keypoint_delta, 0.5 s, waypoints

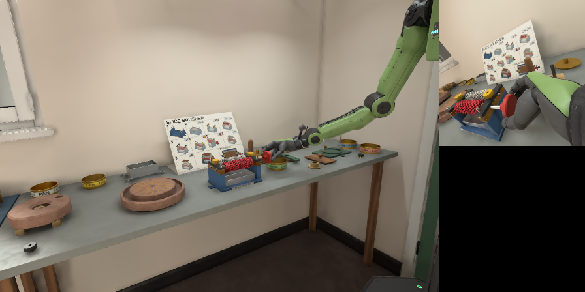R 209 342 1107, -75 51 -42, -50 -3 87, 49, tips 14 14 124, 24 78 125, 6 80 125, -11 43 56. Base. Camera 438, -1 25 97, 100 5 0

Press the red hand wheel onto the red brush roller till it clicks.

R491503496494499512509501486t504535490i498483497m501482495r500500500 B500500500
